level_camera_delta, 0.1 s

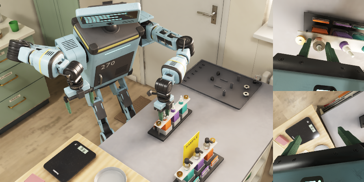R -332 1038 1185, 0 100 0, 83 0 55, 110. L 78 1235 1295, 1 100 0, 68 0 73, 42. Base. Camera 1362, -4 63 78, 100 6 0

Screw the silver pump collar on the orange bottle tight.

R500500500 L500500500499444501499 B500500500
